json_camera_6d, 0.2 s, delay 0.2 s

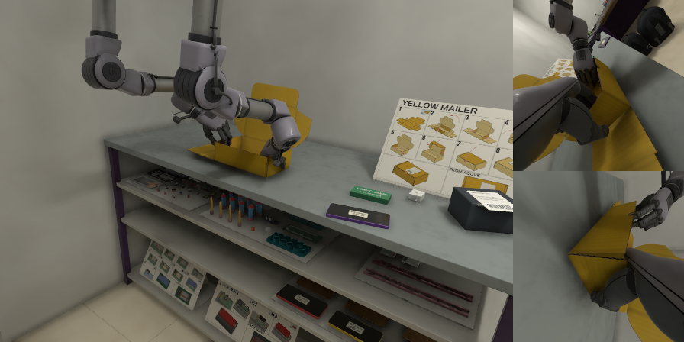R 82 -18 1169, 43 52 73, -77 -21 60, 6, tips 14 37 123, 21 58 124, 5 58 125, -12 57 122, -30 57 109. L -131 -95 1248, 29 81 50, -83 -5 56, 23, tips 15 -28 124, 22 -67 125, 5 -65 125, -11 -40 66, -27 -38 60. Base. Camera 406, 3 -94 -34
{"right": {"position": [0.082, -0.018, 1.169], "rotation": [-0.474, 0.824, -0.310, -0.768, -0.214, 0.603], "gripper": 0.006, "thumb": [0.014, 0.037, 0.123], "index": [0.021, 0.058, 0.124], "middle": [0.005, 0.058, 0.125], "ring": [-0.012, 0.057, 0.122], "little": [-0.030, 0.057, 0.109]}, "left": {"position": [-0.131, -0.095, 1.248], "rotation": [-0.482, 0.580, -0.657, -0.827, -0.052, 0.561], "gripper": 0.023, "thumb": [0.015, -0.028, 0.124], "index": [0.022, -0.067, 0.125], "middle": [0.005, -0.065, 0.125], "ring": [-0.011, -0.040, 0.066], "little": [-0.027, -0.038, 0.060]}, "base": [0.000, 0.000, 0.000]}

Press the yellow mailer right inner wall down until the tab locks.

{"right": {"position": [0.082, -0.018, 1.169], "rotation": [-0.475, 0.824, -0.309, -0.768, -0.217, 0.602], "gripper": 0.000, "thumb": [0.017, 0.060, 0.113], "index": [0.020, 0.050, 0.122], "middle": [0.005, 0.052, 0.122], "ring": [-0.012, 0.051, 0.120], "little": [-0.030, 0.055, 0.109]}, "left": {"position": [-0.131, -0.095, 1.248], "rotation": [-0.482, 0.581, -0.657, -0.827, -0.052, 0.560], "gripper": 0.010, "thumb": [0.015, -0.034, 0.124], "index": [0.022, -0.061, 0.125], "middle": [0.005, -0.056, 0.125], "ring": [-0.011, -0.040, 0.067], "little": [-0.027, -0.037, 0.060]}, "base": [0.000, 0.000, 0.000]}
